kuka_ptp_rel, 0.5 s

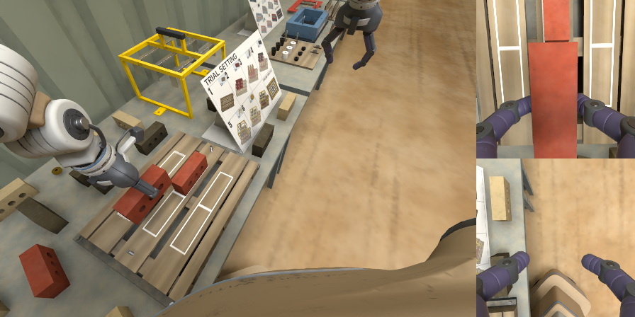R joints 126 23 -146 53 -76 34 -110, 515 -464 327, 13 -24 -96, -77 -64 5, 53, tips 0 -35 146, 0 35 147. L joints 118 15 -118 116 -55 6 -126, 365 111 198, 13 -13 -98, -71 -71 0, 33, tips 0 24 145, 0 -25 146. Torso joints 599. Base. Camera 88 -24 610, 57 -19 -80, -31 -95 0

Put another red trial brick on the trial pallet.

R: PTP_REL {A1 0.07, A2 0.07, A3 0.06, A4 0.15, A5 -0.02, A6 -0.09, A7 0.05}
R: GRIP(52.3)
L: PTP_REL {A1 -2.84, A2 -0.88, A3 -1.23, A4 -0.99, A5 0.93, A6 -2.71, A7 -1.15}
L: GRIP(18.0)
